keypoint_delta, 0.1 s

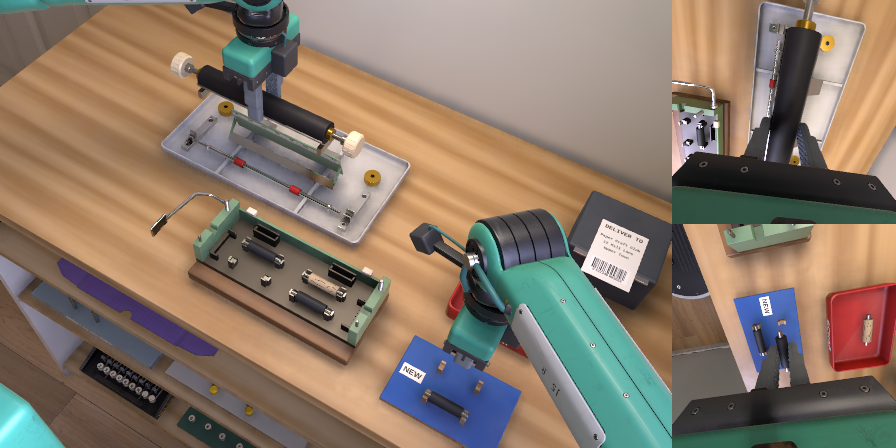R 191 724 348, -1 100 0, 50 1 86, 13. L -66 679 696, 0 100 -1, 50 1 86, 35. Base. Camera 812, 4 81 59, 100 -5 0

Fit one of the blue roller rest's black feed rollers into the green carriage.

R463480519507499509494499488 L500499500482500470517500530 B500500500
